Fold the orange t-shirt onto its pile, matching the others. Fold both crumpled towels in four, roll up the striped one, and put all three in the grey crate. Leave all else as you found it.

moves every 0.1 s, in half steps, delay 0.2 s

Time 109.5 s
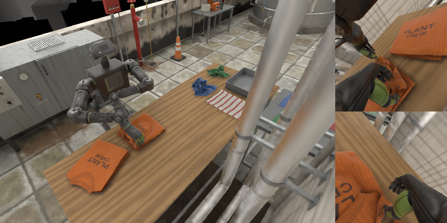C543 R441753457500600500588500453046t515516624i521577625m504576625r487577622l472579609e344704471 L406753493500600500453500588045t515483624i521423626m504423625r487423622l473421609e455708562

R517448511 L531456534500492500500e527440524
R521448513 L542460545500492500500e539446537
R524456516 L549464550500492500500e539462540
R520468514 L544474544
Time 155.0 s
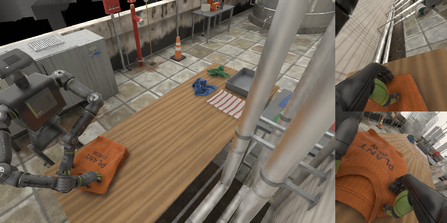C543 R381762382500600500556500583041t515519624i521574625m504575625r487575622l472577609e297700364 L339762401500600500530500595040t515481624i521425625m504425625r487425622l473423609e374693491

Rm500500501
hold
hold
Ri500501500
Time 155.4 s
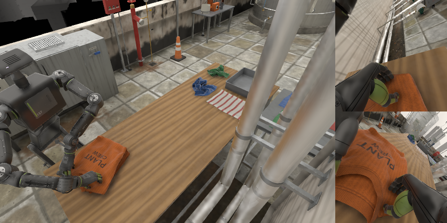C543 R381763382500600500556500583040t515519624i521574626m504574626r487575622l472577609e297700364 L339763401500600500530500595040t515480624i521425625m504425625r487425622l473423609e374694491

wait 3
Lt501499500
Rm499500500
Ri500502500
hold
hold
Lt501500500
Ri500501500
hold
hold
Rm501500499
Rt500503500i500499500m501499500r500494500l500494500 Lt500497500i500501500r500505500l500505500
Rt500511498i500495499m500497499 Lt501490499i500505500m500502500
Rt501518496i500491498m500495499 Lt501483496i500509498m500504499l500504500
R499500503t501518496i500490499m500494499r500497500l500497500 Lt501484496i500509498m500505499r500503500l500503500
Rt501512497i500492499m500495500r500497500l500497500 Lt500490498m500505500r500504500l500504500
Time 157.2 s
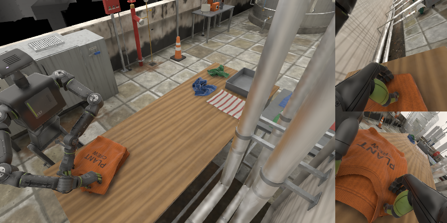C543 R380763382500600500556500583031t515526623i521571625m504572625r487570622l472572609e297700364 L339763401500600500530500595032t516475624i521429625m504426625r488429622l473427609e374694491

Rt500504500i500496500m500496500r500496500l500496500 Lt500499500i500501500m500503500
Rt500497501i500499500m500497500r500495500l500495500 Lt500502501i500500501m500502500r500504500l500504500
Rt499494502r500495500 Lt499504501i500499501r500503500
Ri500500501r500497500 Lt500500501i500501500m500502500
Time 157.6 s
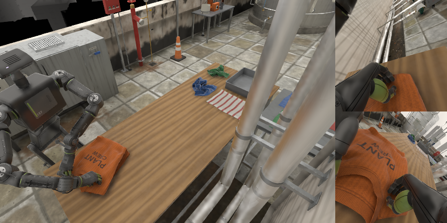C543 R381764382500600500556500583010t516540621i521563624m504567624r487566622l472568609e297700364 L339763401500600500530500595015t516464621i521435624m504432624r488433622l473431609e374694491

Rt499495502i500502501m500500501r500501500l500501500 Lt500500501i500501500r500502500l500502500
Rt500495502i500503501m500502501r500500499l500499500 Lt500495499i500504500m500503500
Rt500501501i500499500m500500501r500499500 Lt500493498i500505500m500503500r500502500l500502500
Rt501508498i500496499m500497499r500498500 Lt501489496i499507498m500504499r500502500l500502500
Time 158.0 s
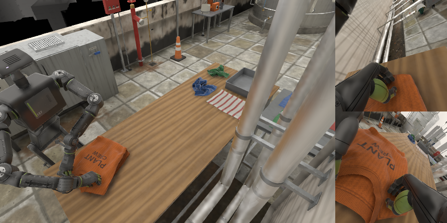C543 R380764382500600500556500583017t515533623i521564625m504566625r487563622l472565609e297700364 L339763401500600500530500595015t516465622i521436624m504434624r488436622l472435609e374694491

Rt501513496i500493498m500496499l500499500 Lt501493498i500505499m500504499r500503500l500503500
Rt501515495i500491498m500495499r500498500l500498500 Lt501494498i500504499m500504499
Rm500496499 Lr500502500l500502500
Rt501512495i499492498m500494499r500498500l500498500 Lt500493498i500505499m500503500r500502500l500502500
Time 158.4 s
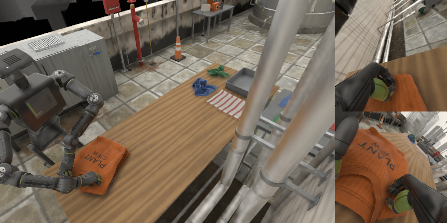C543 R380764382500600500556500583008t516539622i521561624m504564624r487561622l472564609e297700364 L339763401500600500530500595000t517456619i521443623m504438624r488439622l472437609e374694491

Rt501509497r500498500l500498500
Rt499490506i500500502m500498502r500495500l500494500 Lt501488495i499509497m500504499r500502500l500502500
Rt499490506m500499502r500494500 Lt502486494i499511496m500505499r500503500l500502500
Rt500494504i500497501m500498501r500494500l501494500 Lt502486493i499512496m500505499l500502500
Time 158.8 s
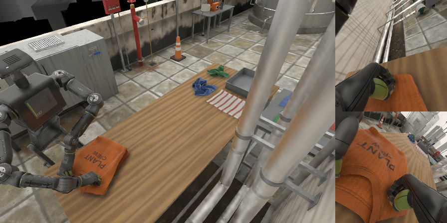C543 R380764382500600500556500583000t516549619i521558624m504558623r487559622l472561609e297700364 L339764401500600500530500595000t516453619i521443624m504441623r488441622l472440609e374694491

Rt500502501i500495500m500495500r500494500l501494500 Lt502486493i499513495r500503500l500503500
Rt500505500i500494500m500495500r500494500l500494500 Li499514495m500504499
Rt500505500i500493499m500495500r500495500l500495500 Lt503486493r500502500l500502500
Rt500505499i500492498m500495500 Lt503485493i500515495m501504499r500502500l500502500
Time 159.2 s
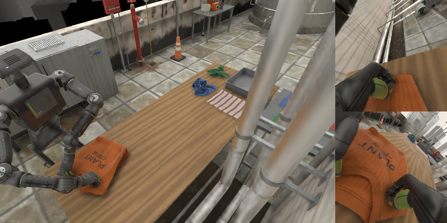C543 R380764382500600500556500583000t515542625i521555626m504554625r487551622l472552610e297700364 L339763401500600500530500595000t515450619i520443624m504446623r488445622l472443609e374694491

Rm500495500 Lt500508506i501503501m500501503r500505500l500505500
Rt501505498i500495498m500499499 Lm500501502r500506500
Rt502517493i499489496m500496497 Lt500504504i499506500m500503501r500506500l501505500
Rt503529487i498484493m501494496 Lt500498501i499507499m500505500
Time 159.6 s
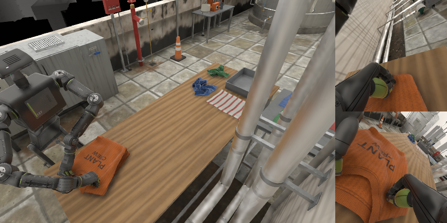C543 R381764382500600500556500583000t515543625i522552626m504550626r487547622l472549610e297700364 L339764401500600500530500595000t515451621i522444626m504446624r487447622l472446609e374694491

Rt504532484i497481491m501492495 Li499508498m500505500
Rm501492496 Lt501493498m500502499
Rt504528486 Lt502478492i499515495m501506497
Lt504467485i498520491m501509495
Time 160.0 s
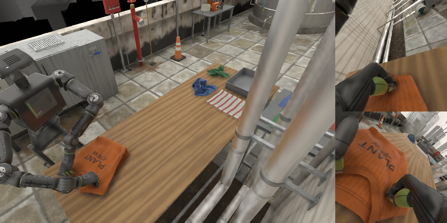C543 R381764382500600500556500583000t514548623i523552626m505550625r487547622l472549610e297700364 L339763401500600500530500595000t515457626i521448626m504450626r487453622l473451609e374694491

Lt505466483i497521490m501510495
hold
hold
hold
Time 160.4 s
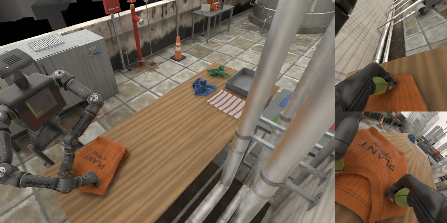C543 R381764382500600500556500583000t514549623i522552626m505551625r487547622l472549610e297700364 L339763401500600500530500595000t513451624i521448626m505450626r487453622l473451609e374694491

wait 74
R502476504t504526486i497482492 L502478504t505471486i498519492
R503456505500502500500t503517492i497487495m500495497r500502500l500503500 L503458505t504481491i498515494m500506496r500498500l500498500
R505458506500510500500t502498498i499499498m499504499r500509500l500508500 L505460506498490501500t502502499i499502498m499497498r500493500l499493500
R505474506500520500500t501490501i500502499m499505500r500510501l499511501 L505476506498480501500t502507500i500500499m500497499r500493500l500495500
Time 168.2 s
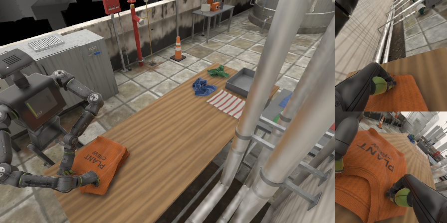C543 R381759382500600500557500582000t514548624i521554627m505551625r487548622l472549610e296699364 L340759401500600500530500595000t513452624i520447626m504450626r487453622l473450609e375692492

R504484509500526500500t501486501i500507499m500510501r500511500l500509500e486486489 L505486506500472500500t502512500i501494499m500492500r500488500l500489500
R503490507499528498500t501490502i500505500m500505501r500505499 L503490505502468499500t502509501i501495500m500495501r500495500l500495500
R504492505499530498500t500490500i500508500m500507500r500507499l500507499 L503492505500468500500t501511500i500490500m500490500r500492500l500493500
R503492507500530500500t500495500i500505500r500504500l500506500 L503492505500468500500t500506500i500495500m500495500r500496500l500495500e497506499
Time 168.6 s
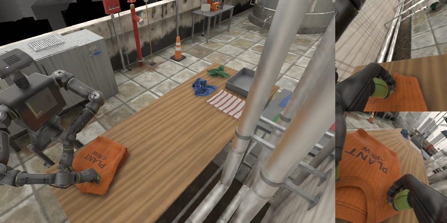C543 R382756383500600500569500573006t515537624i521558625m504559626r487559622l472560610e294696362 L341756402500600500514500599002t515461624i521444625m504444625r487443622l472441609e376691493

R503492507500530500500t500493500i500506500m500506500r500506500l500507500 L503494505500468500500t500508500i500493500m500492500r500492500l500492500e496506495
R503494507500530500500i500504500m500504500r500504500 L503494505499468498500l500494500
R503496505500532500500t500494500i500505500m500505500r500505500l500505500 L503496505500468500500t500506500i500494500m500494500r500494500l500494500
R503494505499532498500i500504500m500504500r500504500l500504500 L502496504500468500500t500505500m500496500r500496500l500495500
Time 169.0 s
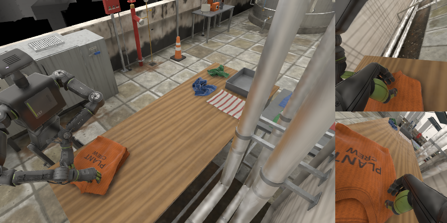C543 R383755384500600500585500553022t515528625i521565625m504566626r487566621l472568609e291694359 L342755403500600500486500599022t515471624i521435626m504434625r487434622l472432609e375693493

R503496507499530498500t500495500i500505500m500505500r500505500l500505500 L502496504500468500500t500505500i500495500m500495500r500495500l500495500
R503496507500530500500t500496500i500504500m500504500r500505500l500504500 L502496504500468500500t500505500i500495500m500496500r500495500l500495500e484526490
R503498505500530500500t500495500i500504500m500504500r500505500l500504500 L503498505500466500500t500505500i500496500m500496500r500496500l500496500e481538493
R503498505500532500500t500495500i500504500m500504500r500504500l500504500 L503498505500468500500t500505500i500496500m500495500r500496500l500495500e478544495
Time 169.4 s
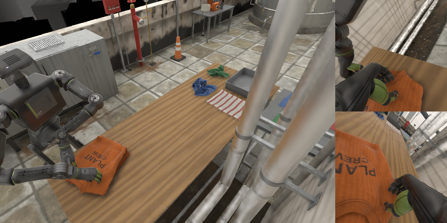C543 R384754385500600500594500534032t515523625i521571625m504571625r487571622l472573609e289693359 L342754403500600500465500594032t515477624i521429626m504429625r487429622l472427609e373696492

R502500508500532500500i500504500m500504500r500503500l500504500 L503500505499468498500t500504500i500497500r500497500e473546495
R502504508500532500500t501496500i500505500m500504500r500504500l500505500 L504504505499468498500t500504500i500496500m500496500r500496500l500496500e472542493
R502508508500532500500i500503500m500503500 L504508505500468500500t500503500i500497500
R503510507500532500500t500497500i500503500m500503500r500503500l500503500 L503510505500468500500t500503500i500497500m500497500r500497500l500497500
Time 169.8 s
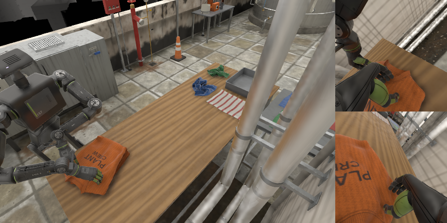C543 R385755386500600500600500508044t515518624i521576625m504576626r487577622l472579610e290694359 L343755404500600499441500580044t515483624i521424626m504423625r487423622l472421609e367707491

R503510507500526500500 L503510505500474500500
R503506505500518500500 L502508504500482500500
R500502504500510500500t500499500
hold
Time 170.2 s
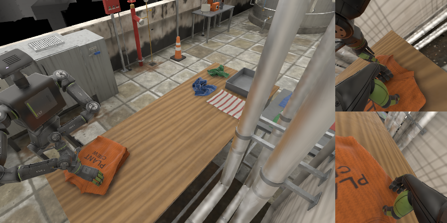C543 R386757386500600500599500488049t515515625i521579625m504579626r487580622l472582610e291697360 L344758404500600500426500567049t515485624i521421626m504420625r487421622l472418609e364711489

hold
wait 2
R499500503 L499502503
R499504503 L499506503
R499508503 L500508504
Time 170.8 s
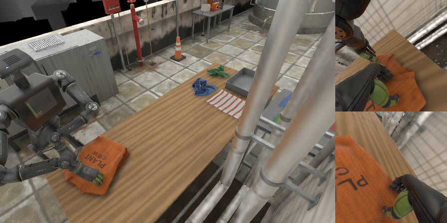C543 R386758387500600500599500487050t515514625i521579625m504579626r487580622l472582610e291697361 L344758404500600500426500567050t515485624i521421626m504420625r487421622l472418609e363711488

R499510503 L500510504
R499512503 L499512503
R498512501 L499512503
R498512501 L498512501
